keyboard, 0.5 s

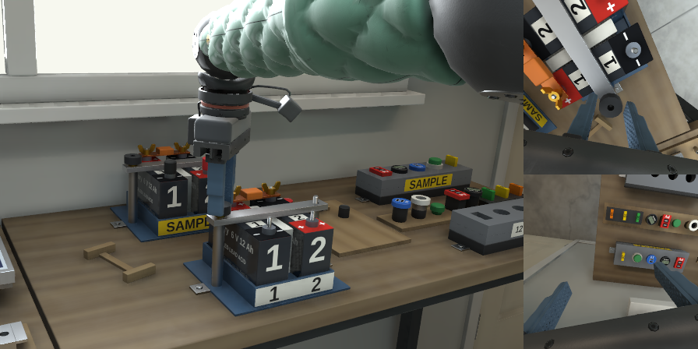R 524 56 1305, 0 100 0, -63 0 -78, 110. L -38 271 769, 0 100 0, -22 0 -98, 37. Base. Camera 400, 2 29 96, 100 -6 0

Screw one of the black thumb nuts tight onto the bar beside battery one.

L> f1 q52
